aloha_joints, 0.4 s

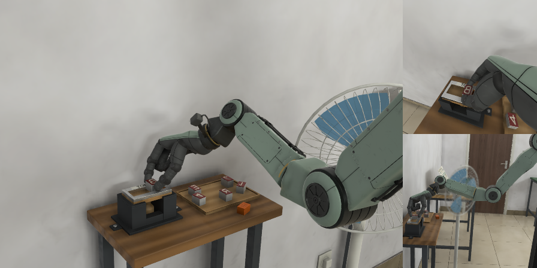R joints 25 30 74 37 -68 -1, 762 -135 98, 18 55 -81, 96 -27 3, 14, tips 21 33 148, 21 79 150, 8 54 76, -14 51 68. Torso joints 699. Camera 57 592 563, 58 -75 -32, -78 -62 3
[0.440, 0.517, 1.286, 0.649, -1.190, -0.016, 0.13, 0.021, 0.033, 0.148, 0.021, 0.079, 0.150, 0.008, 0.054, 0.076, -0.014, 0.051, 0.068, 0.699]

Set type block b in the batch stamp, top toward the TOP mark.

[0.437, 0.516, 1.286, 0.648, -1.186, -0.016, 0.14, 0.020, 0.032, 0.148, 0.021, 0.079, 0.150, 0.008, 0.053, 0.077, -0.014, 0.051, 0.068, 0.699]
